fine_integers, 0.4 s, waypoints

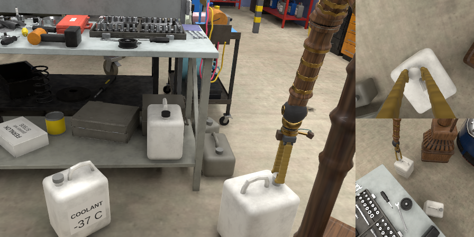R 674 467 387, 0 0 -100, -80 -60 0, 45. Camera -492 125 1230, 69 56 -46, 64 -76 5
67424,46729,38696,-28068,14110,49,4469

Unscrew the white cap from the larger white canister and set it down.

67569,46631,38777,-31246,3382,58,3533
